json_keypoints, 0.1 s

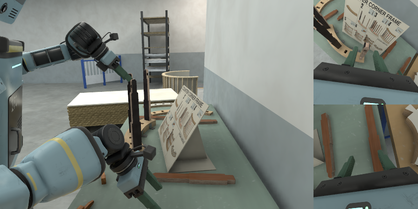R 436 -430 83, 54 -21 -81, -48 -87 -10, 66. L 478 -74 360, 68 2 -74, 3 -100 0, 44. Base. Camera 251 -849 471, 40 87 -27, 90 -42 -2
{"right": {"points": [371.4, -404.9, 180.6, 457.2, -392.3, 87.2, 415.6, -467.2, 78.5]}, "left": {"points": [396.6, -77.0, 448.2, 478.9, -106.3, 360.0, 476.9, -42.6, 360.0]}, "base": [0.0, 0.0, 0.000]}

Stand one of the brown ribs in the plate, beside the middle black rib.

{"right": {"points": [376.4, -420.4, 174.2, 458.6, -418.2, 76.7, 414.2, -492.0, 75.8]}, "left": {"points": [396.8, -76.9, 447.7, 479.1, -106.2, 359.4, 477.1, -42.5, 359.5]}, "base": [0.1, 0.0, 0.000]}
